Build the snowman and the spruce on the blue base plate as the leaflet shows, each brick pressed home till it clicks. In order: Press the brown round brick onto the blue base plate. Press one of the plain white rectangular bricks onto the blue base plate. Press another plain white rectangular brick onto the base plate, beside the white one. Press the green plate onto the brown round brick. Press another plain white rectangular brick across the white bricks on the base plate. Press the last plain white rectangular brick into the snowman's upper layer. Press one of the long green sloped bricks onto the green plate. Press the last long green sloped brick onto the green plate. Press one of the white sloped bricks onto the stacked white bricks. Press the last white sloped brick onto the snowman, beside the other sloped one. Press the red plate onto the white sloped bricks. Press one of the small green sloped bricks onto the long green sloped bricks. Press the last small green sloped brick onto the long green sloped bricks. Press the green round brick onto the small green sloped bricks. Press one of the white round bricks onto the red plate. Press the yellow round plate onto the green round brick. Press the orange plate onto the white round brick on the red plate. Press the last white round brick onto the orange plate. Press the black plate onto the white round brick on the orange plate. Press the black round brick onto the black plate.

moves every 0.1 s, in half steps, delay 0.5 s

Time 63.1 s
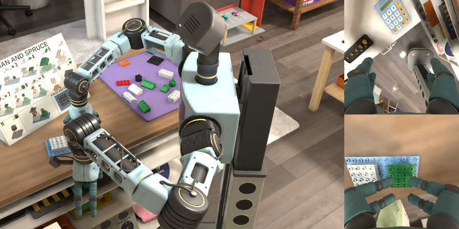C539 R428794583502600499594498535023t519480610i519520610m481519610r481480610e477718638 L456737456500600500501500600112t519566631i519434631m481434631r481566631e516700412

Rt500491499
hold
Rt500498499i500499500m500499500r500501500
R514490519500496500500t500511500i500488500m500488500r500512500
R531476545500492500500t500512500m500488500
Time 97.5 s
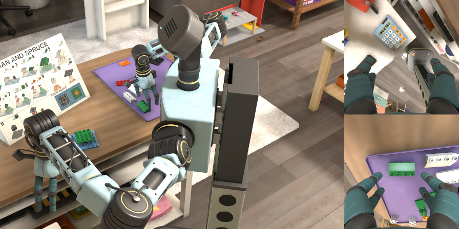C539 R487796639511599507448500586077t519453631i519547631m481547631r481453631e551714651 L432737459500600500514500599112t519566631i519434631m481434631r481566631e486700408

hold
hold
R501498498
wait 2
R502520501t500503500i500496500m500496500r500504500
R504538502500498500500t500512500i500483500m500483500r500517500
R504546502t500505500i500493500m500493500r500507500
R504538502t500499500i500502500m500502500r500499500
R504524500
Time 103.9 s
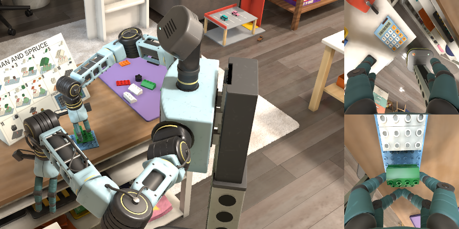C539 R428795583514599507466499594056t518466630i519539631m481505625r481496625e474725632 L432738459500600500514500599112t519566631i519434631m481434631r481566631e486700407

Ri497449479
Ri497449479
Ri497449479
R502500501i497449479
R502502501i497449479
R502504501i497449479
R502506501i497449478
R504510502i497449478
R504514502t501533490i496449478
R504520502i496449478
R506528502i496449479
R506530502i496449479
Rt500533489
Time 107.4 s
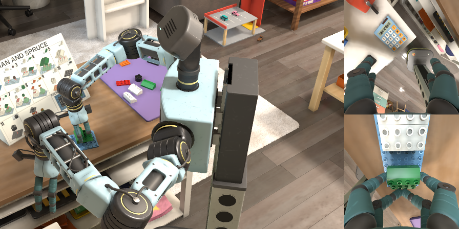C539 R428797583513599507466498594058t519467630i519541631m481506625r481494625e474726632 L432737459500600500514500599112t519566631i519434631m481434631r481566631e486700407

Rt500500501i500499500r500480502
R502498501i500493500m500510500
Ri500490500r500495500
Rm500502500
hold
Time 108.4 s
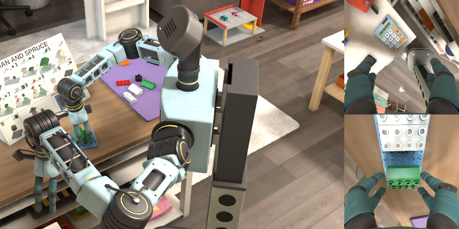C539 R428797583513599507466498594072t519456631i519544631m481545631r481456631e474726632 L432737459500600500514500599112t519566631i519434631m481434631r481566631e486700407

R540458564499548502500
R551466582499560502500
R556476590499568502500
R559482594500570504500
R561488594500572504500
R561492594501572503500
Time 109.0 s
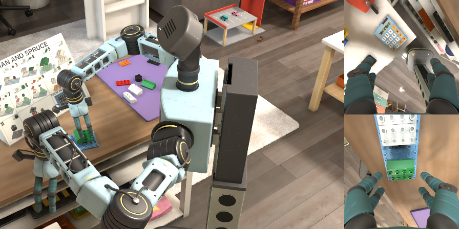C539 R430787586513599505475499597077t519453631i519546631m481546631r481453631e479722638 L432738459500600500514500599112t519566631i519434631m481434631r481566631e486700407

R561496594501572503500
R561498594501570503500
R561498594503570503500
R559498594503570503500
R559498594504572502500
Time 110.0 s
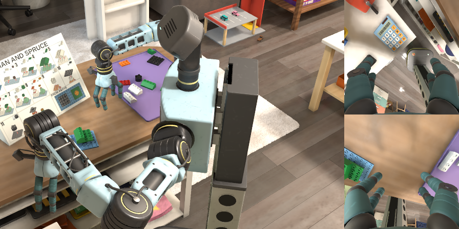C539 R453783624506600495567500575077t519453631i519546631m481546631r481453631e520718656 L432737459500600500514500599112t519566631i519434631m481434631r481566631e486700407

R559500592506572500500e573494485
R559502594506572500500e570496483
R559506592506572500500e561498482
R559512592504570500500
R559524592504570500500
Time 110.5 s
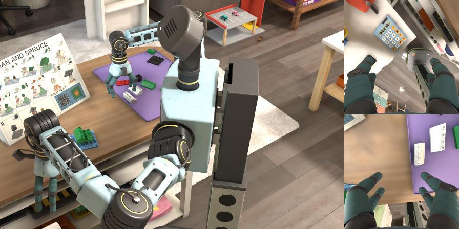C539 R463783640503600494592500540077t519453631i519546631m481546631r481453631e538716655 L432737459500600500514500599112t519566631i519434631m481434631r481566631e486700408

R558534591505570498500
R554544585505564498500
R547548574505556498500
R537548557504544500500
R529544540504532500500
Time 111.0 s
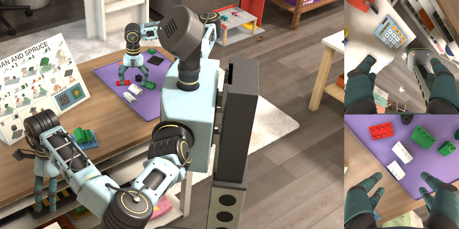C539 R474784658500600497600500492077t519453631i519546631m481546631r481453631e550715651 L432737459500600500514500599112t519566631i519434631m481434631r481566631e486700408

R519532523
R511522511
hold
hold
R501500498
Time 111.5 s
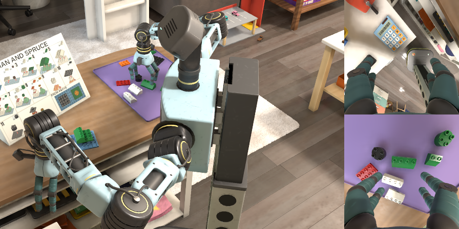C539 R483793673500600499589499454077t519453631i519546631m481547631r481453631e552714650 L432737459500600500514500599112t519566631i519434631m481434631r481566631e486700408

hold
hold
hold
hold
R502498496
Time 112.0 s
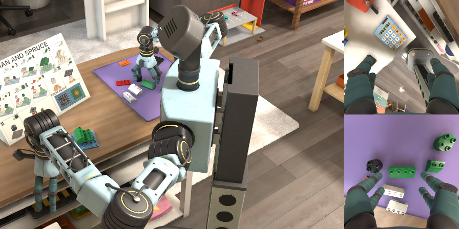C539 R485797675500600500586500450077t519453631i519546631m481547631r481453631e552714650 L432737459500600500514500599112t519566631i519434631m481434631r481566631e486700408

hold
hold
R501498498
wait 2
R501516498500502500500t500502500i500496500m500495500r500504500e497508503
R502532496t500512499i500481499m500481499r500519499
R502538496t500504500i500493500m500493500r500507500
R502532496t500515499i500479498m500479498r500521498
R501520498t500496500i500509500m500509500r500492500
Rt500495500i500510500m500510500
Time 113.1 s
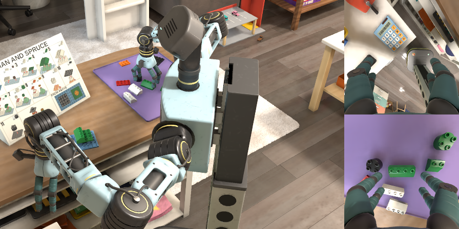C539 R484797675500600500586500449077t519453631i519546631m481546631r481454631e552714650 L432737459500600500514500599112t519566631i519434631m481434631r481566631e486700408

Rt500494500i500511500
Rt500497500i500506500
Rt500499500i500501500
Ri500499500
Rt500506500i500494500m500494500r500506500
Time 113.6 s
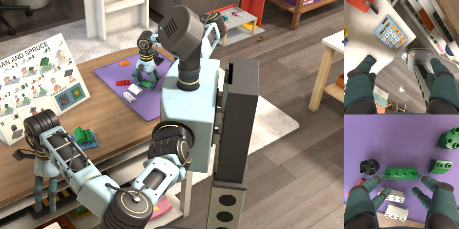C539 R484803674500600500586500449066t519458631i519540631m481537631r481463631e550715651 L432738459500600500514500599112t519566631i519434631m481434631r481566631e486700408

Rt500512500i500488500m500488500r500512500
Rt500512500i500488500m500488500r500512500
Rt500512500i500488500m500488500r500512500
Rt500499500i500501500m500488500r500512500
Rm500488500r500512500
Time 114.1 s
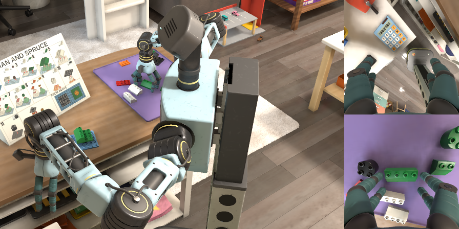C539 R484803674500600500586500449072t519456631i519544631m481543631r481457631e550715651 L432737459500600500514500599112t519566631i519434631m481434631r481566631e486700408

Rm500488500r500512500
Rt500506499i500492499m500493498r500507498
Rt500519496i500473495m500479491r500521491
Rt500530491i500457486m500467480r500533480
R503494499t500532490i500452482m500467479r500533478
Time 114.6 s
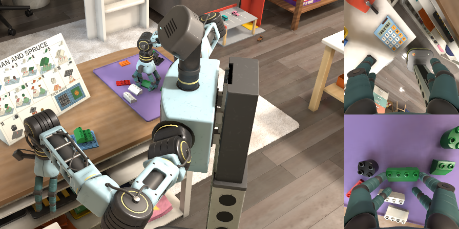C539 R484803674500600500586500449062t519463631i519541631m481525631r481475631e550715651 L432737459500600500514500599112t519566631i519434631m481434631r481566631e486700408

R503470499t500533489i500449479m500476484r500524484
R500444496500498500500i500448479
R491428481500486500500t500533489
R479426461500470500500i500449479r500524484
R469434439500452500500
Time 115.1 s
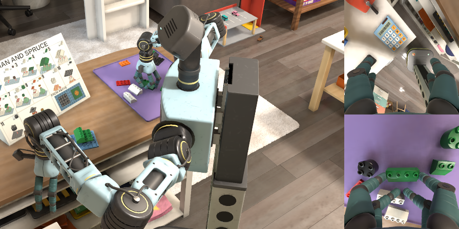C539 R484803674500600500586500449057t519466630i519539631m481505624r481495624e550715651 L432737459500600500514500599112t519566631i519434631m481434631r481566631e486700408

R460444425500440500500e490504504
R457456415500434500500e484508507
R454466412500430500500
R453476409498428499500
R452484411498428499500
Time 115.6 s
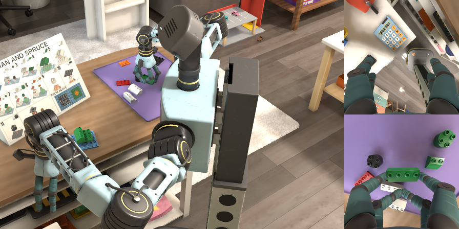C539 R482792671500600500590500457056t519467630i519539631m481505625r481495625e552714650 L432737459500600500514500599112t519566631i519434631m481434631r481566631e486700408

R452492411498428499500
R452496411498428499500
R451498408499428502500
R451498408499428502500
R453498409499428502500
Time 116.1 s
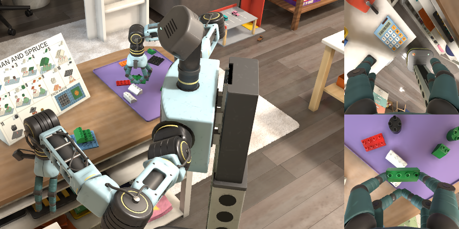C539 R473785655500600501600500500056t519467630i519539631m481505625r481495625e547715652 L432737459500600500514500599112t519566631i519434631m481434631r481566631e486700408

R453498409498428499500
R453498409498430499500
R452500411497430501500
R452500411499430502500
R452500411499428502500
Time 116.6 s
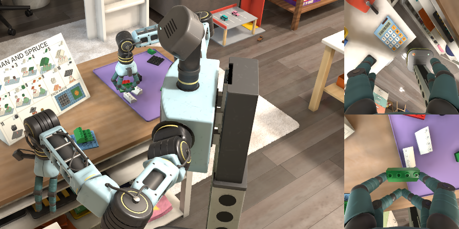C539 R464784638500600501588500547056t519467630i519539631m481505625r481495625e535716655 L432737459500600500514500599112t519566631i519434631m481434631r481566631e486700408

R453498409499428502500e405506489
R453500409499428502500
R452502411500428500500
R452504411500428500500
R452506411499428502500
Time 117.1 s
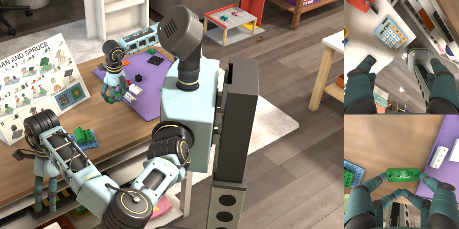C539 R454784620500600500556499583056t519467630i519539631m481505625r481495625e519719656 L432737459500600500514500599112t519566631i519434631m481434631r481566631e486700408

R454508412497430501500
R458510418497436501500
R463512428499444502500
R472512443499454502500
R480512459499466502500
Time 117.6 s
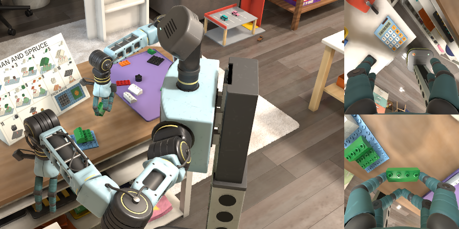C539 R444785603501600501510499599056t519467630i519539631m481505625r481495625e500720651 L432737459500600500514500599112t519566631i519434631m481434631r481566631e486700408

R488510476
R495510487
hold
hold
R502500501
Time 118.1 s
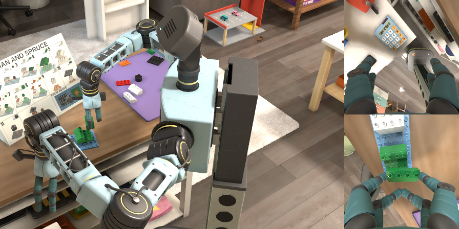C539 R436787588500600500471500596056t519467630i519539631m481505625r481495625e486722644 L432738459500600500514500599112t519566631i519434631m481434631r481566631e486700407

hold
hold
hold
hold
R503500503
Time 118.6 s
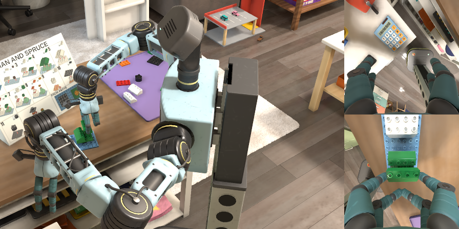C539 R435789586500600500465500594056t519467630i519539631m481505625r481495625e485723643 L432737459500600500514500599112t519566631i519434631m481434631r481566631e486700407

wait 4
R503510499502500501500
R506522496503500503500
R504528495
R502526496
R501520498
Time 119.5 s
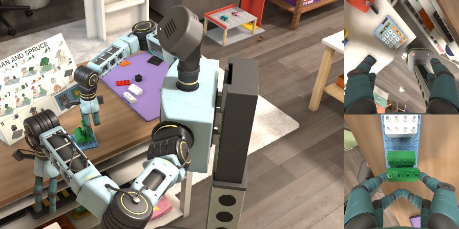C539 R435789586500600500465500594056t519467630i519539631m481505625r481495625e485723643 L432737459500600500514500599112t519566631i519434631m481434631r481566631e486700407

R500514500
R502508501
hold
hold
hold
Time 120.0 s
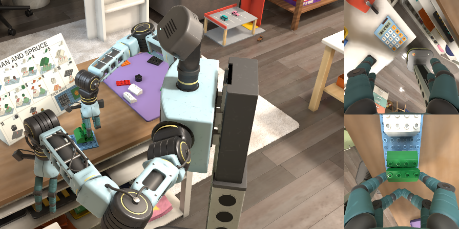C539 R435793586499600501465498594056t519467630i519539631m481505625r481495625e485725642 L432737459500600500514500599112t519566631i519434631m481434631r481566631e486700407

hold
R500500500501500498500
R501500498502500496500
R501502498
R500502500
R502504501
R502508501
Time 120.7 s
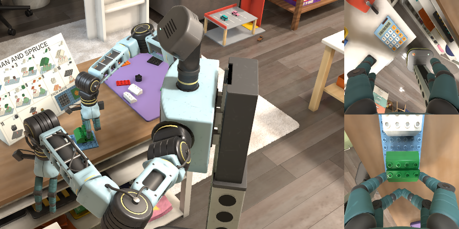C539 R435794586499600501465498594056t519467630i519539631m481505625r481495625e485725642 L432737459500600500514500599112t519566631i519434631m481434631r481566631e486700407

R502512501
R504518502
R504522502
R506528502
R506528502t500532491i500449479m500476484
